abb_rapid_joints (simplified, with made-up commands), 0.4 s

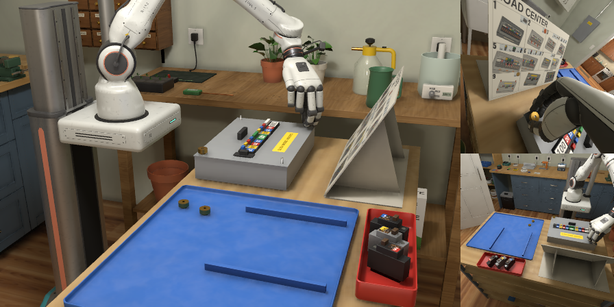R joints -29 27 102 -64 66 95, 629 167 94, 1 0 -100, 56 -83 0, 16, tips 21 46 177, 34 84 178, 9 84 177, -14 58 85, -30 58 77. Torso joints 578. Base. Camera 950 -1407 599, -32 87 -36, 94 34 -2
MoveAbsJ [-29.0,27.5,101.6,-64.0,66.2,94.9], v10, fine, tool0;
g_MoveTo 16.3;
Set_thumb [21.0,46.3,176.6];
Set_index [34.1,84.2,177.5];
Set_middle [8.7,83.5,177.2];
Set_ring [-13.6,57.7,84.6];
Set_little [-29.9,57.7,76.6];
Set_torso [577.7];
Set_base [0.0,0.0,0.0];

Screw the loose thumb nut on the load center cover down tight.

MoveAbsJ [-27.5,43.7,74.8,-61.7,106.8,103.7], v300, fine, tool0;
g_MoveTo 1.8;
Set_thumb [22.7,59.1,172.6];
Set_index [33.0,79.5,175.9];
Set_middle [8.3,80.0,176.0];
Set_ring [-14.6,58.7,80.6];
Set_little [-30.6,59.2,72.1];
Set_base [0.0,-0.1,0.0];
